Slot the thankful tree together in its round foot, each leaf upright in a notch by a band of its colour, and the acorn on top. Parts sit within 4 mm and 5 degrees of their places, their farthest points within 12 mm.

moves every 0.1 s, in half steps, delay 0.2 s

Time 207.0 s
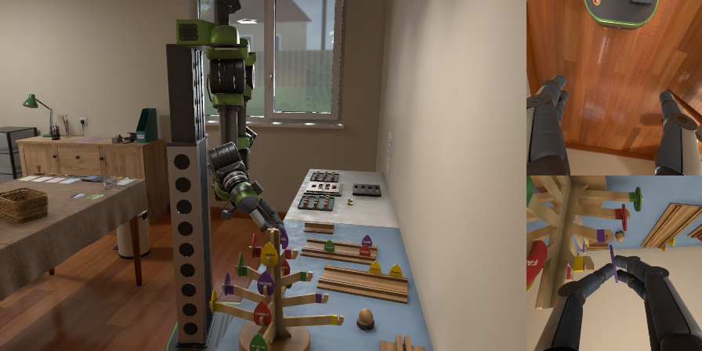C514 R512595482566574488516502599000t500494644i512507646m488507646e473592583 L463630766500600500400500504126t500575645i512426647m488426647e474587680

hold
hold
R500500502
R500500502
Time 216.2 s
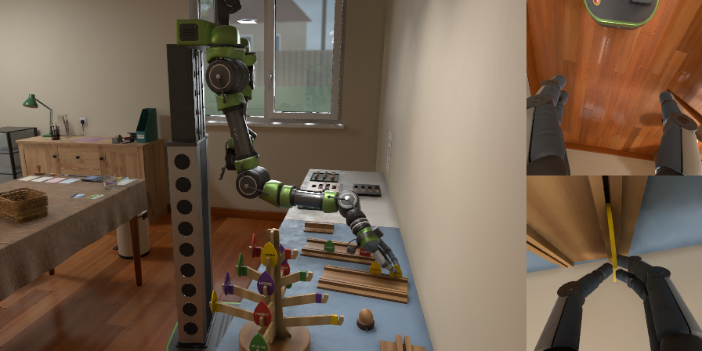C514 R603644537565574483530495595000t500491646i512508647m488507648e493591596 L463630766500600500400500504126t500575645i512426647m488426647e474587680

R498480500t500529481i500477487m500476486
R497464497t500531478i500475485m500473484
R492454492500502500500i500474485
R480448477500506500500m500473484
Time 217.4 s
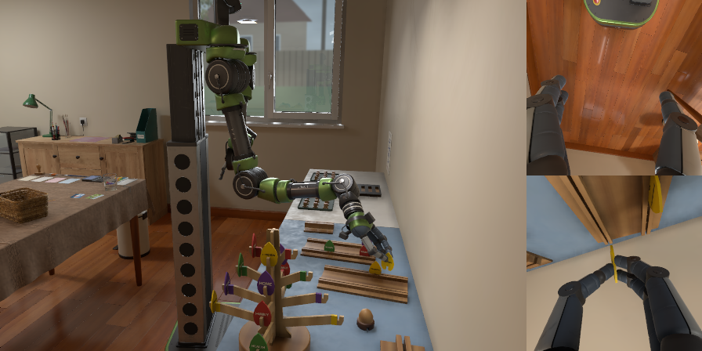C514 R588626518556574463560496580000t500494644i512507646m488507647e492591594 L463630766500600500400500504126t500575645i512426647m488426647e474587680

R428462410498556500500
R428470408500554500500
R431474405500554500500
R431480403500554502500
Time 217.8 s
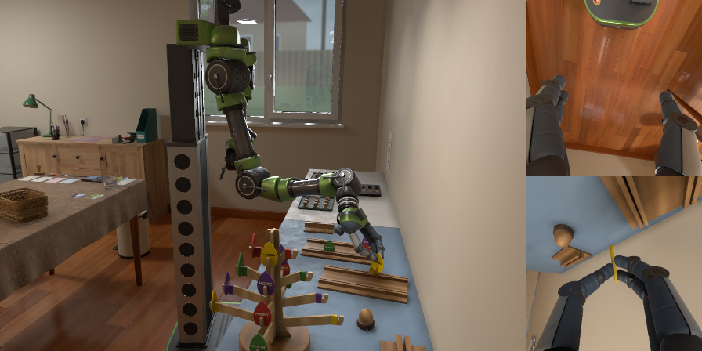C514 R577620504543574448580496560000t500494644i512507646m488507647e495590590 L463630766500600500400500504126t500575645i512426647m488426647e474587680

R436482400498556502500
R437486398498556502500
R439486396498556500500
R439488396498554500500
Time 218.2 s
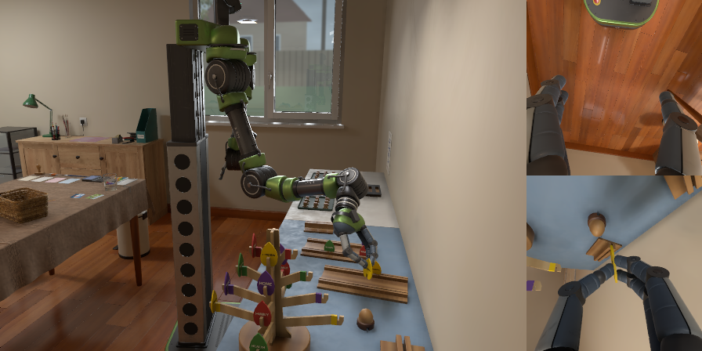C514 R568618490528574438593496537000t500494644i512507646m488507647e501587582 L463630766500600500400500504126t500575645i512426647m488426647e474587680

R439488396498554500500t500528481m500472483
R441488397498554502500
R442488399500552502500
R446488404500546500500
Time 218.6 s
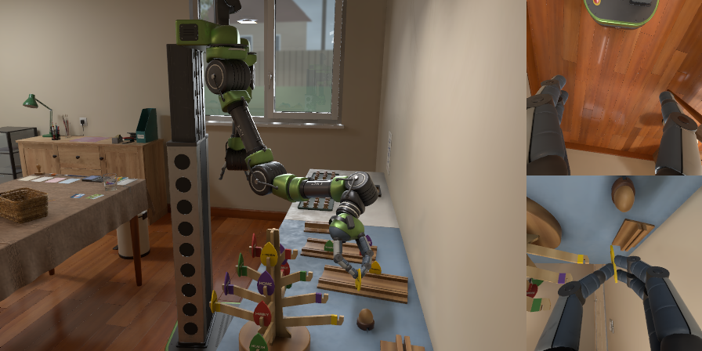C514 R558617471506573432600496506000t500494644i512507646m488506646e508580571 L463630766500600500400500504126t500575645i512426647m488426647e474587680

R448490411500536500500
R453494426498524500500
R461498444500514500500
R470508467
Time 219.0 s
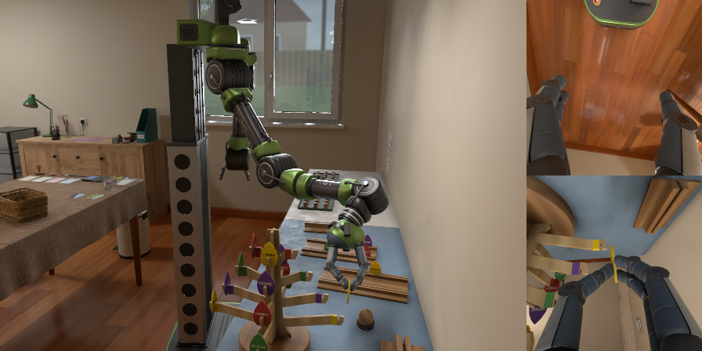C514 R551616458494573432599497488000t500494644i512507646m488506646e514570558 L463630766500600500400500504126t500575645i512426647m488426647e474587680

R479516485
R486518497
R491514502
R495508503
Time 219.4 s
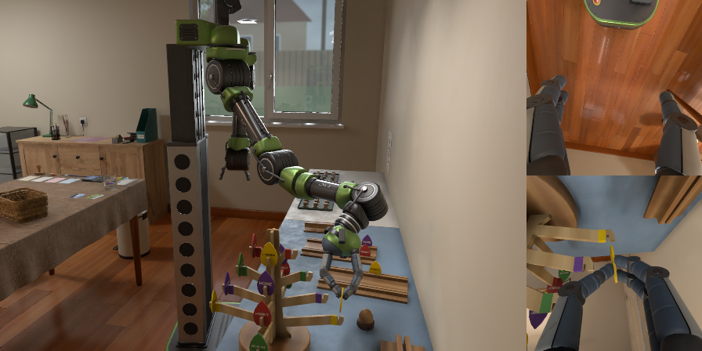C514 R547618454492573432599497485000t500494644i512507646m488506646e514568555 L463630766500600500400500504126t500575645i512426647m488426647e474587681

R498504502
hold
hold
hold
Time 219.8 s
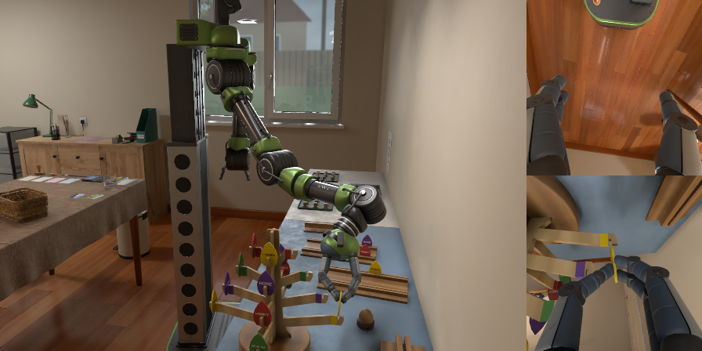C514 R547619454492573432599497485000t500494644i512507646m488506646e513568555 L463630766500600500400500504126t500575645i512426647m488426647e474587681

Rt500528482i500473484
hold
hold
R497496503
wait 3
R499500504498500500500
R499502504498498500500
R499502504498496498500
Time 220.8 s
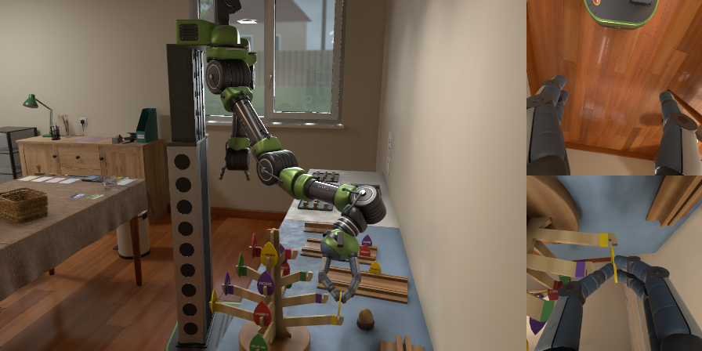C514 R547619454492573432599497485000t500494644i512507646m488506646e513568555 L463630766500600500400500504126t500575645i512426647m488426647e474587681

R499502504498494498500
R497502503
R497506503498496500500
R500512502500496502500
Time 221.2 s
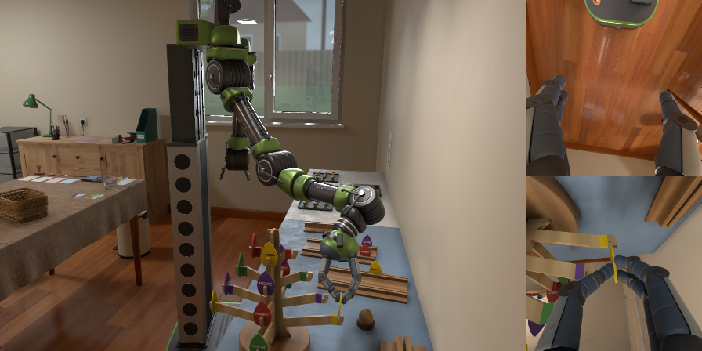C514 R547620454494573431599496487000t500494644i512507646m488506646e512570556 L463630766500600500400500504126t500575645i512426647m488426647e474587681

R502520500501498504500
R506524499503498507500
R506526501
R504524501500500502500
